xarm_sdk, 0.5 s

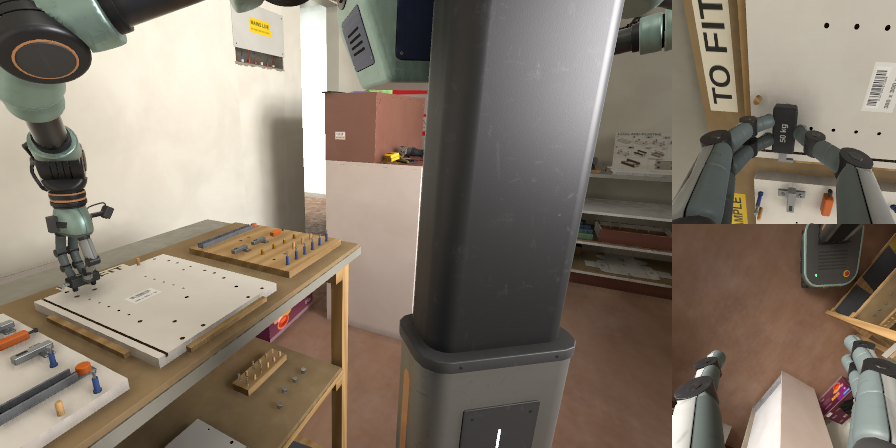R 351 -379 280, 0 0 -100, 0 100 0, 126, tips 0 -75 146, 12 74 147, -12 74 147. L 282 673 75, 4 5 -100, -61 -79 -6, 19, tips 0 18 144, 12 -18 146, -12 -18 146. Base. Camera -498 266 393, 94 -16 -29, -17 -99 0
right.set_servo_cartesian([350.7, -379.4, 280.1, 180.0, -0.1, -180.0])
right.set_gripper_position(850)
right.move_thumb(0.0, -74.9, 145.6)
right.move_index(11.5, 73.6, 146.7)
right.move_middle(-11.5, 73.6, 146.7)
left.set_servo_cartesian([281.8, 672.7, 75.1, -176.5, 0.0, -37.6])
left.set_gripper_position(128)
left.move_thumb(0.0, 18.4, 144.1)
left.move_index(11.5, -17.5, 146.4)
left.move_middle(-11.5, -17.8, 146.1)
base.move(0.0, 0.0, 0.0)

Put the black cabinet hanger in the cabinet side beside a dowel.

right.set_servo_cartesian([350.9, -379.5, 279.9, 179.9, -0.1, -180.0])
left.set_servo_cartesian([279.5, 673.8, 71.3, -176.6, 0.2, -37.6])
left.set_gripper_position(29)
left.move_thumb(0.0, -17.6, 123.1)
left.move_index(11.5, 15.4, 129.4)
left.move_middle(-11.5, 13.2, 130.2)
base.move(-0.1, 0.0, 0.0)
